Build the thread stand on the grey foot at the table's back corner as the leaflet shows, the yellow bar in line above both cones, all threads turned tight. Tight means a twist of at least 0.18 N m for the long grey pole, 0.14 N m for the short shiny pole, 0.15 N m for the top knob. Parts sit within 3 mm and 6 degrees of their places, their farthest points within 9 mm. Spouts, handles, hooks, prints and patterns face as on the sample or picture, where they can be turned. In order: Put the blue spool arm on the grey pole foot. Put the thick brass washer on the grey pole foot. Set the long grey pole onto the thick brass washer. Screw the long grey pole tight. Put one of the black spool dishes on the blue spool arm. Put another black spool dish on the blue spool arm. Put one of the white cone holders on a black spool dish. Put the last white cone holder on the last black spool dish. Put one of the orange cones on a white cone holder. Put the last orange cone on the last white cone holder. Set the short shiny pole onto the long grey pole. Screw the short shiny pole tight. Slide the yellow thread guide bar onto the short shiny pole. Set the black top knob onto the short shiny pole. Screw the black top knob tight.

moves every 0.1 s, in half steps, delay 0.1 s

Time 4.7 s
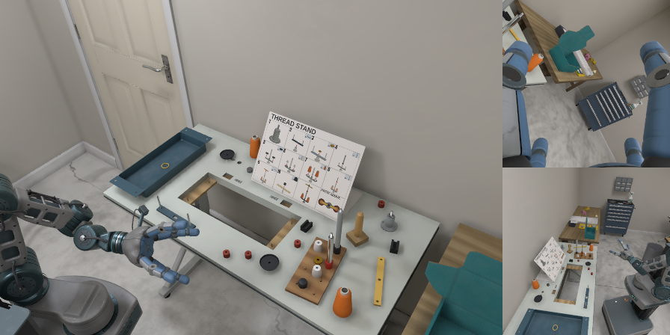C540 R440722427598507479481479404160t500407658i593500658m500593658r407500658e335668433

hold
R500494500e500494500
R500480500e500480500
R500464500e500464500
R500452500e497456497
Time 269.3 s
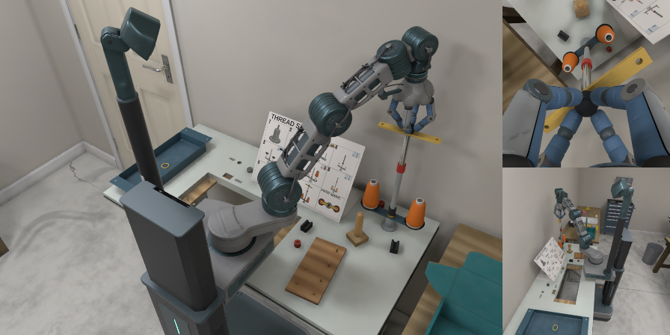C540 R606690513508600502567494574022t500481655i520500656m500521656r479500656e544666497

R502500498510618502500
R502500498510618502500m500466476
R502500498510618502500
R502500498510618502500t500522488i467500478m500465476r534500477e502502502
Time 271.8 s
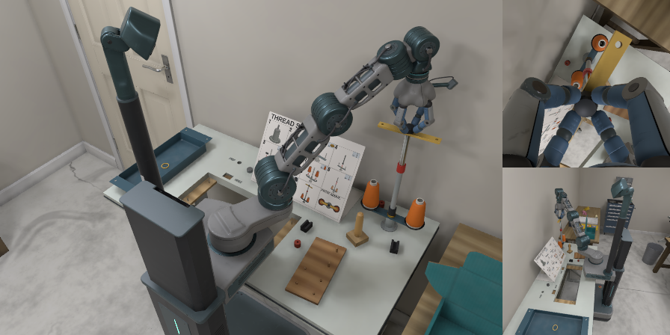C540 R607690513507600503435507424029t500476656i523500656m500524656r476500657e544667500

R500500500490388498500
R502500498492388498500t500498500i502500500m500501500r499500500
R500498500492388498500t500497501i503500501m500502501r498500501
R500500500492388498500t500497501m500502501r498500501
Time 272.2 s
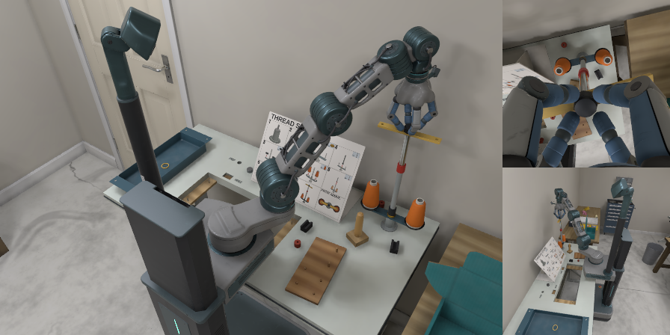C540 R607690513507600502512501401032t500474656i525500656m500526656r474500657e545667498

R500500500492388498500i503500501m500503501r498500501
R498500500492388498500t500498500i502500501r498500500
R500500500492388498500t500499500
R500500500492388498500e507502479
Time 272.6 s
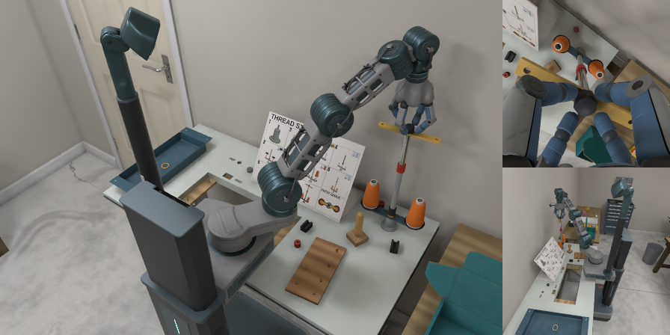C540 R607690513507600501581495441038t500472657i528500657m500528657r472500657e545666495

R500500500492388498500
R500500498492388498500
R500500500492388498500
R500500502492388498500
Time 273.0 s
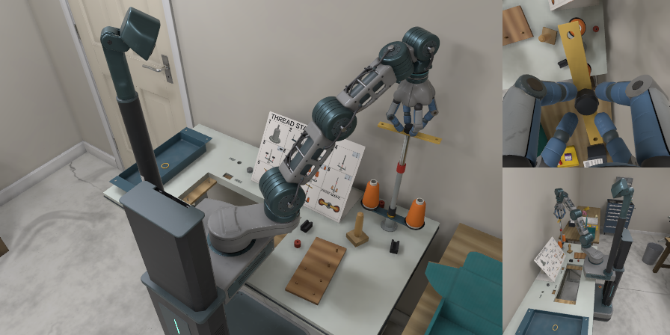C540 R607690513508600501598492519038t500471657i529500657m500529657r471500657e546667491

R500500500492390498500
R500500500492392498500
R500500500492402498500
R500500500494418499500
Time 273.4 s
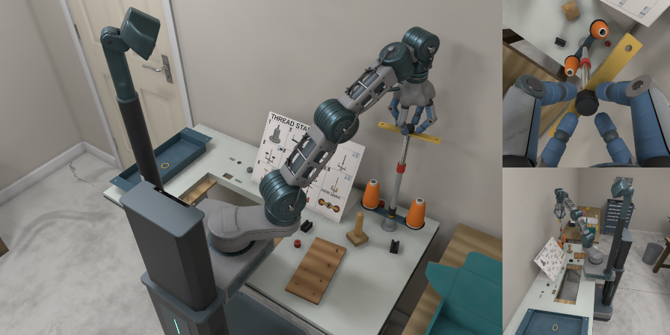C540 R607690513508600502554494584038t500471657i529500657m500529657r471500657e547668490

R500500500496452499500
hold
R498500500500498500500
hold
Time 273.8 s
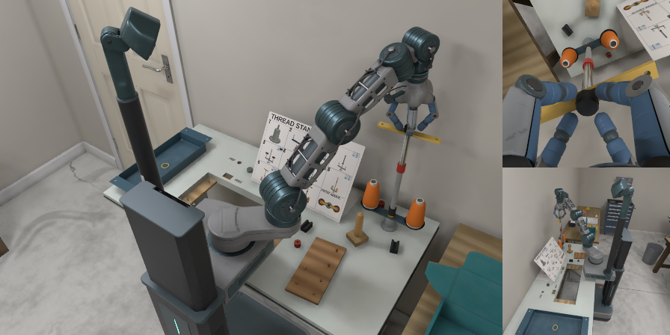C540 R607690513508600502527496596038t500471657i529500657m500529657r471500657e548668490

hold
R500500502500502500500t500510500i495500500m500490500r510500500
R500500502500506500500e492494507
R500500500500508500500t500504500i495500500m500496500r504500500e490492508
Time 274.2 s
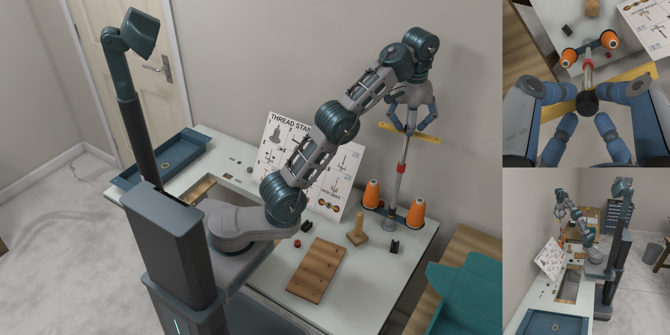C540 R607690513508600502528496596034t500474657i528500657m500527657r473500657e547668490

R500500500500516500500i495500500m500501500e492492507
R500500500504548501500i495500500
R500500500506582501500t500506498i492500497m500490496r510500496
R500500500508600502500t500517492i477500487m500474487r525500487
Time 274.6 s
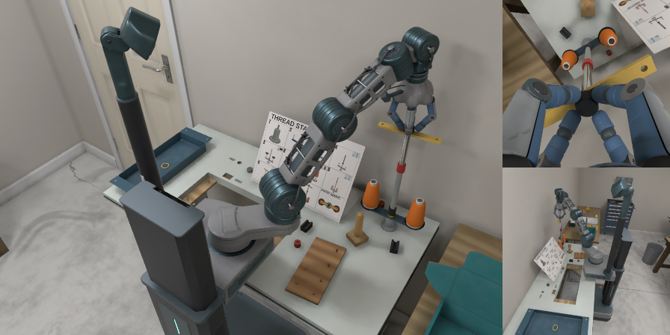C540 R607690513508600502544495590028t500477657i523500658m500524658r477500657e546666491

R500500500508602502500t500526485i463500474m500460474r539500474
R500498498508602502500t500529481i458500467m500456467r543500468
R500498500508600502500t500528482i459500468m500458468r541500469
R500498500508590502500i459500469m500459469r540500470
